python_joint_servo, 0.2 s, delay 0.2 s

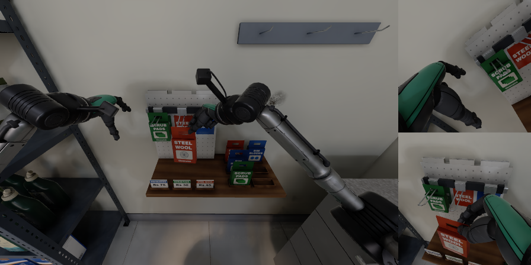R joints 66 26 -42 113 43 -80 76, 552 25 288, 10 62 -78, 100 -7 7, 0, tips 15 40 124, 23 54 125, 6 51 125, -10 43 56, -22 42 51. L joints 46 51 -14 125 34 -78 35, 574 258 303, 46 0 -89, -89 1 -46, 96, tips 15 9 124, 24 -102 126, 7 -102 125, -10 -40 66, -21 -39 60. Torso joints 198. Base. Head 0 22. Camera 175 1 516, 84 0 -54, 0 -100 0
right.servo_j([1.158, 0.456, -0.726, 1.978, 0.742, -1.388, 1.319])
right.gripper.move(0.000)
right.move_thumb(0.015, 0.040, 0.124)
right.move_index(0.023, 0.054, 0.125)
right.move_middle(0.006, 0.051, 0.125)
right.move_ring(-0.010, 0.043, 0.056)
right.move_little(-0.022, 0.042, 0.051)
left.servo_j([0.803, 0.889, -0.238, 2.184, 0.595, -1.368, 0.612])
left.gripper.move(0.096)
left.move_thumb(0.015, 0.009, 0.124)
left.move_index(0.024, -0.102, 0.126)
left.move_middle(0.007, -0.102, 0.125)
left.move_ring(-0.010, -0.040, 0.066)
left.move_little(-0.021, -0.039, 0.060)
torso.move(0.198)
base.move(0.000, 0.000, 0.000)
head.move(0.001, 0.386)

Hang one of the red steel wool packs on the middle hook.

right.servo_j([1.184, 0.397, -0.757, 1.907, 0.705, -1.368, 1.319])
right.move_thumb(0.017, 0.063, 0.114)
right.move_index(0.022, 0.044, 0.121)
right.move_middle(0.005, 0.039, 0.119)
right.move_little(-0.022, 0.042, 0.050)
left.servo_j([0.801, 0.890, -0.236, 2.184, 0.596, -1.367, 0.612])
left.move_index(0.024, -0.102, 0.125)
left.move_middle(0.007, -0.102, 0.126)
